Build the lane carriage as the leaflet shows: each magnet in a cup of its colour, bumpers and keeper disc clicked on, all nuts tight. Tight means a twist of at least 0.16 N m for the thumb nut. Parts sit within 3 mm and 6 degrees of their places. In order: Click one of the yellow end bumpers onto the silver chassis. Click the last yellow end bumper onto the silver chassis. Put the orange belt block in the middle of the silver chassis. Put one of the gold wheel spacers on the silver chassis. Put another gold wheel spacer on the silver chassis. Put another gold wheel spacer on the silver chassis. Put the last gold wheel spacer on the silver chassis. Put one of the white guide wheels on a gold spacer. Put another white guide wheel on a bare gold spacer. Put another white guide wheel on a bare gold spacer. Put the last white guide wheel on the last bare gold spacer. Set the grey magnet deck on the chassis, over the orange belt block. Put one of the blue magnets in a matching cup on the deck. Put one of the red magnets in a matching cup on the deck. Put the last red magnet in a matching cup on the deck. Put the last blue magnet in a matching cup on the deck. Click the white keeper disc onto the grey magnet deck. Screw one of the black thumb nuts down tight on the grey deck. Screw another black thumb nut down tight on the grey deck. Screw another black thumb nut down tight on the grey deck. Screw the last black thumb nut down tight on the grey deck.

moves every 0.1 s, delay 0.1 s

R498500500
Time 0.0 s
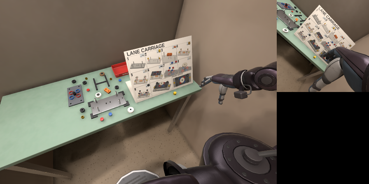C553 R573603326500600500455500589081t513490603i518589604m503590605r489590602l476588586e609541247

Rm500499500
Ri498500500m500484499r500491501l500498501
Ri496500500m500463488r500464495l502480506
Ri496500500m501454468r502447472l505455497
Rm502466464r502458456l506449473
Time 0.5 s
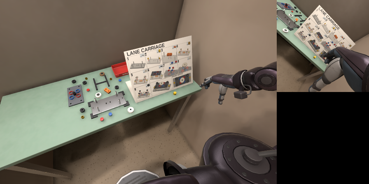C553 R573603326500600500455500589068t513490603i514589604m504551591r490551595l479564591e609541247

Rm501486474r502482464l503470461
Rl502491469
Rm500499494l500500489
Rr500501496l500500496
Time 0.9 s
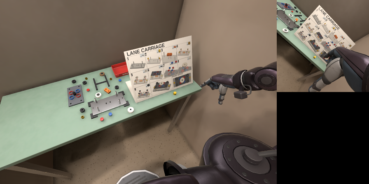C553 R573603326500600500455500589060t513489603i513588604m505537565r492533559l482532552e609541247

R499501502l500500498
R499505507499499501500r500500498
R498512516498496502500e503515518
R496519526497493503500e503526531
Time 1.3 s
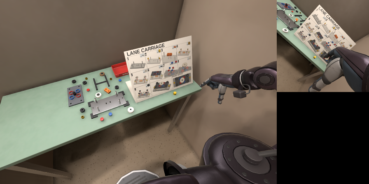C553 R573604328499600499454500589060t513489603i513588604m505536563r492534556l482532550e609541248

R493524536497491504500e501531541
R488526544497488504500e496528552
R482525550498485502500
R478518552500483500500
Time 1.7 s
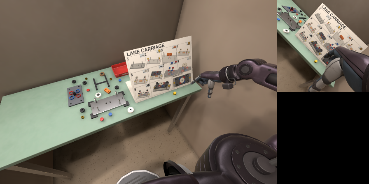C553 R568615345494600494439501579060t513489603i513588604m505536563r492533556l482532550e607554270

R477509553502483499500
R478500550504484497500
R481493544505486496500
R485490534505489496500
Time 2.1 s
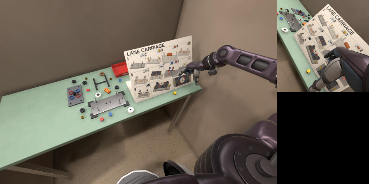C553 R560617365498600496423501564060t513489603i513588604m505536563r492533556l482532550e598557292

R491491522504493498500
R496494510503497499500
hold
hold
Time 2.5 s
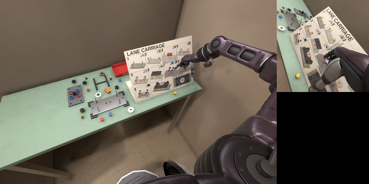C553 R558614371500600500419500559060t513489603i513588604m505536563r492533556l482532550e595557297

hold
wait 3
R498499498
hold
hold
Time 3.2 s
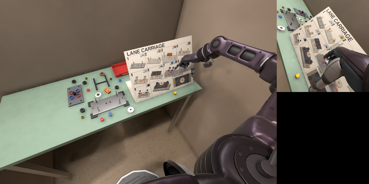C553 R558614371500600500419500559060t513489603i513588604m505536563r492533556l482532550e595557297

hold
R498509498500497499500t500508501i499492501
R497519496500494499500t500512501i499488501
R497527496500492500500t500515501i500488500
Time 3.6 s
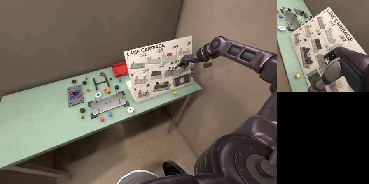C553 R558615371500600500418500558057t513491604i513585605m505536563r492533556l482532550e595557297

R497531495500491500500t500512500
R497535495500490500500t500512500i500492499
R496537495500489500500t500513500i500488500
R497538496500489500500t500504500i500495500
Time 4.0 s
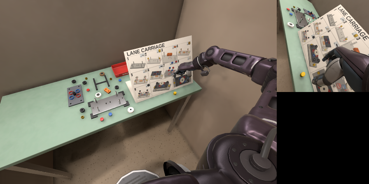C553 R557628369500600500412500547033t513508605i513572605m505536563r492533556l482532550e592560300

R498537497501489500500t501518497i502482497m500500498r500500498l500501499
R498533498501490500500t500502500i500496500m501500500r500500499l500501500
R498529498500491500500t500501500i500498500
R499524498500494499500i499505501m500500501r500500501
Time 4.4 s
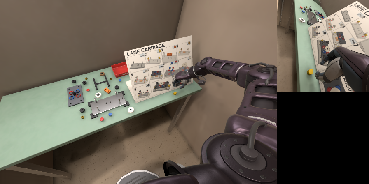C553 R556643368500600500406500533011t513522604i514556604m505536562r492533555l482533550e586567305

R499520499500496499500t500498500
R500516499i499501500
R499513499
R499511499
